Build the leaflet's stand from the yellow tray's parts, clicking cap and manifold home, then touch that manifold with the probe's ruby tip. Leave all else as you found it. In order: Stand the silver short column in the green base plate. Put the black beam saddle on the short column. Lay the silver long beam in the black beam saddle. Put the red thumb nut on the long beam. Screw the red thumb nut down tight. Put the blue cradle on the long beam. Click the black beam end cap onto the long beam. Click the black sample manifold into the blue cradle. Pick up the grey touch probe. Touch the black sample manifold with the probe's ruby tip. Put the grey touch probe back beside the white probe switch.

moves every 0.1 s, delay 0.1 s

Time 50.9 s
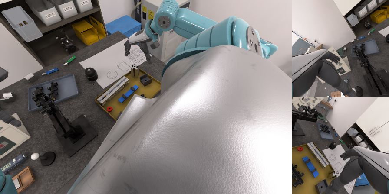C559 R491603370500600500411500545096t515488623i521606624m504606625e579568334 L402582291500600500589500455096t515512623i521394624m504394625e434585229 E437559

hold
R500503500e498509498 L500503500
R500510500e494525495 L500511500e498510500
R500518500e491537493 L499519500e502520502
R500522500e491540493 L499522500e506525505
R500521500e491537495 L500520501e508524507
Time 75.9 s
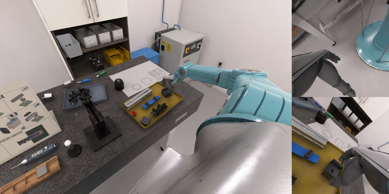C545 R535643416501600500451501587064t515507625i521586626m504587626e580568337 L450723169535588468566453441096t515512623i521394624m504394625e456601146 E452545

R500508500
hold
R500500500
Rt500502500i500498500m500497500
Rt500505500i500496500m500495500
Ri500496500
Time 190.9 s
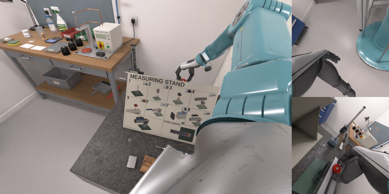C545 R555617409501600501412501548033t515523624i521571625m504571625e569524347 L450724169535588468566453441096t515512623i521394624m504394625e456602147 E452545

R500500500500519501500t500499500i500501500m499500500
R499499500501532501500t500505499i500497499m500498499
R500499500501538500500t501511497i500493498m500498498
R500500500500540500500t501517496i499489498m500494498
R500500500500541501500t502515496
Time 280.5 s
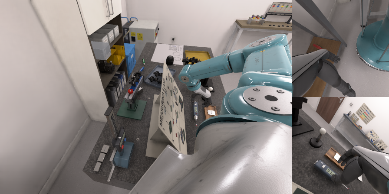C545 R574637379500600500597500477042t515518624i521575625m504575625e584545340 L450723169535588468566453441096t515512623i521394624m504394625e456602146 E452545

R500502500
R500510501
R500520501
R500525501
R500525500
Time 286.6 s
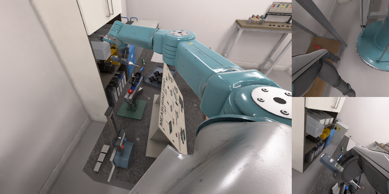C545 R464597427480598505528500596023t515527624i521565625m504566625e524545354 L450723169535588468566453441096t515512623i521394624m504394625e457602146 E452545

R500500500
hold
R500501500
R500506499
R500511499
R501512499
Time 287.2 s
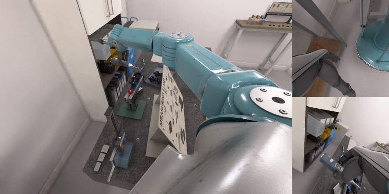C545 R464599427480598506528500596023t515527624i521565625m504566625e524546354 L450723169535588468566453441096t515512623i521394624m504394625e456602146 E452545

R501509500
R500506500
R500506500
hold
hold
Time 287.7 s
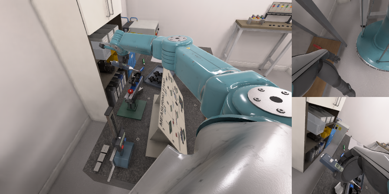C545 R464604427480598506528500596023t515527624i521565625m504566625e523549353 L450723169535588468566453441096t515512623i521394624m504394625e456602146 E452545

hold
hold
hold
R500488499e502491502
R501475499e506485502
R506464499500502500500e509481503
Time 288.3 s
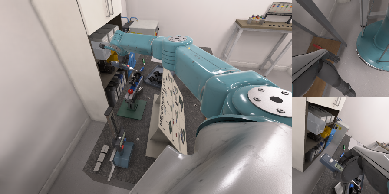C545 R464603427480598506528500596023t515527624i521565625m504566625e524548353 L450723169535588468566453441096t515512623i521394624m504394625e456602146 E452545

R512459497500504500500
R524457493499505499500
R535459489499506499500
R543465486499507500500
R546470485499508499500
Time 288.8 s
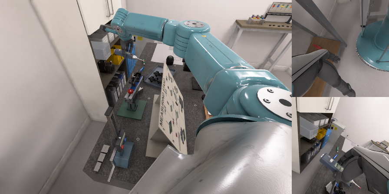C545 R474582424481598507535500594023t515527624i521565625m504566625e535538355 L450723169535588468566453441096t515512623i521394624m504394625e457602146 E452545

R549477483498509499500
R551481482498509499500
R553487481498510499500
R553491480498511499500
R553496479498512499500
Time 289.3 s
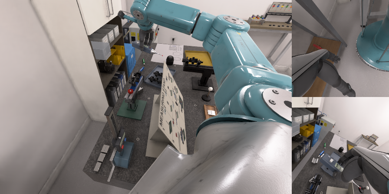C545 R500571415483598508549501587023t515527624i521565625m504566625e558536353 L450723169535588468566453441096t515512623i521394624m504394625e456602146 E452545

R553500478498512498500
R552505478498513498500
R552510478498514499500
R551515477498514499500
R549519477497515498500
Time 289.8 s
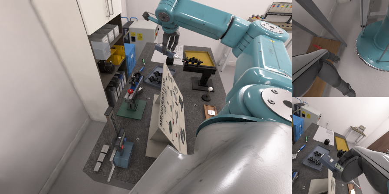C545 R528572404487599509568502574023t515527624i521565625m504566625e579538344 L450723169535588468566453441096t515512623i521394624m504394625e456602146 E452545

R546523477497516498500
R543527478498516498500e524507478 Le500500500
R541532479498517498500
R538536480498518499500
R535540480497518499500
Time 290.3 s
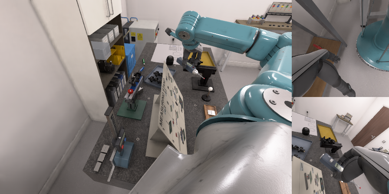C545 R550583393491599509584502554023t515527624i521565625m504566625e593541332 L450723169535588468566453441096t515512623i521394624m504394625e456602146 E452545

R531542482497519498500
R527545484497520498500
R524548486498520498500
R519551487498521498500
R515552489497522498500
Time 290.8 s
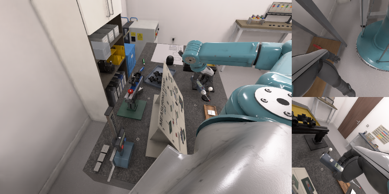C545 R567606383497600507598502521023t515527624i521565625m504566625e597541328 L450723169535588468566453441096t515512623i521394624m504394625e456602146 E452545

R510551493498521498500
R507548495498520498500
R504537497498516499500
R502524499499511500500
R500512500500505500500
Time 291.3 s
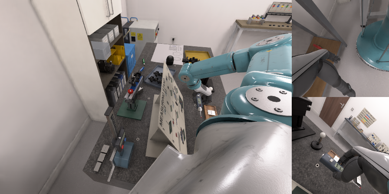C545 R574634379502600502598498481023t515527624i521565625m504566625e585544339 L450723169535588468566453441096t515512623i521394624m504394625e456602146 E452545

hold
hold
R500499500500500500500
R500501500
R500511500
R500522500
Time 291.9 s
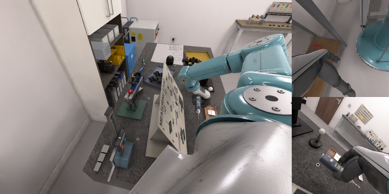C545 R574638379503600502597498477023t515527624i521565625m504566625e583545341 L450723169535588468566453441096t515512623i521394624m504394625e456602146 E452545

R501527500
R500525500
R500520499
R500514499
R500507500
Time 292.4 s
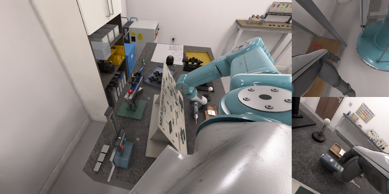C545 R574650379503600502597498477023t515527624i521565625m504566625e576549345 L450723169535588468566453441096t515512623i521394624m504394625e456602146 E452545

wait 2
Rt501509498i500493498m500497499
Rt500503500i500497500m500499500
Rt500499500i500501500m500501500
Rt500499500i500501500m500501500
Rt500498500i500502500m500502500
Rt500498500i500503500m500503500
Rt500494500i500507500m500506500
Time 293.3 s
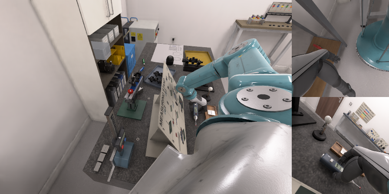C545 R574652379503600502597498477028t515525625i521567626m504568625e575550345 L450723169535588468566453441096t515512623i521394624m504394625e456602146 E452545

Rt500492500i500510500m500509500
hold
hold
hold
hold
R500499500
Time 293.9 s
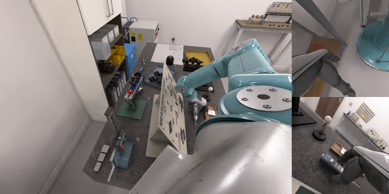C545 R574652379503600502597498477045t515517625i521578626m504577625e575550345 L450723169535588468566453441096t515512623i521394624m504394625e456602146 E452545

R500490500
R500479500
R500469500
R500463500
R500459500
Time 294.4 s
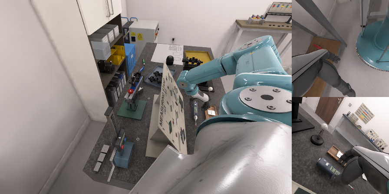C545 R574642379503600502597498477045t515517625i521578626m504577625e580547343 L450723169535588468566453441096t515512623i521394624m504394625e456602146 E452545

R500459500
R500466500
R500476500
R500488500
R500496500
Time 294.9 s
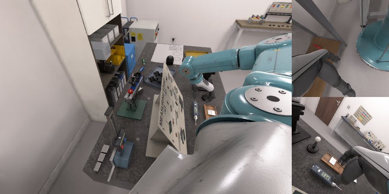C545 R574625379502600502597498477045t515517625i521578626m504577625e589542336 L450723169535588468566453441096t515512623i521394624m504394625e456602146 E452545

hold
hold
hold
hold
hold
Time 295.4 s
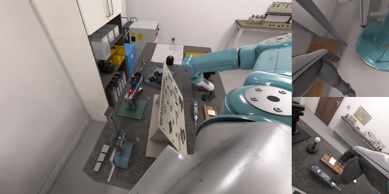C545 R574624379503600502597498477045t515517625i521578626m504577625e589542336 L450723169535588468566453441096t515512623i521394624m504394625e456602146 E452545

hold
hold
hold
hold
hold
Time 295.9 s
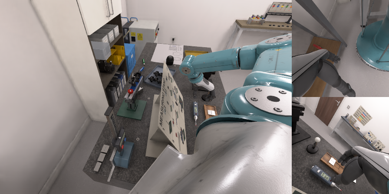C545 R574624379503600502597498477045t515517625i521578626m504577625e589542336 L450723169535588468566453441096t515512623i521394624m504394625e456602146 E452545

done
